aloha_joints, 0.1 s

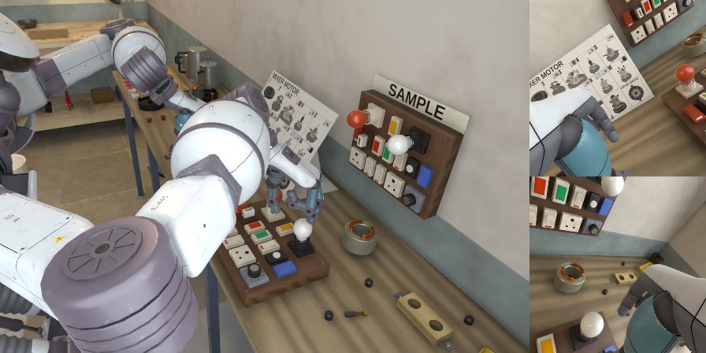R joints 153 64 -108 122 68 -98 102, 682 -343 171, 0 2 -100, 67 -74 -1, 38, tips 21 18 153, 21 98 155, 9 55 92. L joints 135 38 -84 134 67 -97 94, 587 16 171, 0 0 -100, -100 -1 0, 31, tips 21 -23 153, 21 -93 155, 9 -55 93. Torso joints 299. Camera 314 -902 686, 39 74 -54, 90 -44 4
[2.362, 0.664, -1.465, 2.336, 1.173, -1.691, 1.635, 0.26, 0.021, -0.023, 0.153, 0.021, -0.093, 0.155, 0.009, -0.055, 0.093, 2.664, 1.109, -1.879, 2.131, 1.193, -1.706, 1.787, 0.32, 0.021, 0.018, 0.153, 0.021, 0.098, 0.155, 0.009, 0.055, 0.092, 0.299]

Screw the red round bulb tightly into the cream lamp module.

[2.361, 0.663, -1.466, 2.335, 1.172, -1.691, 1.634, 0.26, 0.021, -0.022, 0.153, 0.021, -0.093, 0.155, 0.009, -0.055, 0.093, 2.654, 1.253, -1.854, 2.138, 1.141, -1.696, 1.648, 0.33, 0.021, 0.017, 0.153, 0.021, 0.099, 0.155, 0.009, 0.055, 0.092, 0.300]
